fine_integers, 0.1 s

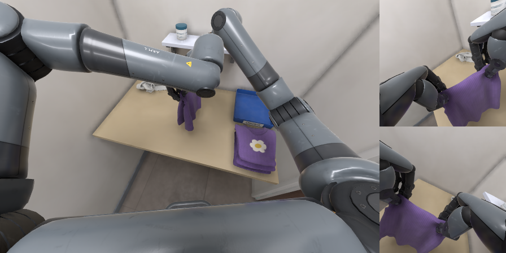R 636 -55 287, -16 8 -98, 45 89 0, 2, tips 16 32 124, 24 49 125, 6 53 124, -13 48 121. L 524 -2 285, 15 -9 -98, -46 -89 1, 0, tips 18 -41 122, 24 -57 126, 6 -57 126, -13 -49 121. Base. Head -4 55. Camera 122 -5 628, 57 -4 -82, -7 -100 0
63578,-5523,28694,-6912,-28876,-623,237,1607,3214,12392,2368,4949,12463,560,5253,12421,-1265,4800,12120,52442,-225,28470,29944,-7292,2650,0,1806,-4075,12200,2438,-5722,12573,560,-5714,12588,-1271,-4875,12126,0,0,0,-698,9580

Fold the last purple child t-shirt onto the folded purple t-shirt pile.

63579,-5497,28723,-6902,-28877,-613,0,2244,7497,10201,2149,2417,11169,560,4042,11780,-1220,4813,12124,52437,-207,28475,29943,-7294,2650,0,1925,-5559,11625,2351,-4252,11997,560,-4931,12220,-1285,-4924,12125,13,0,0,-697,9573
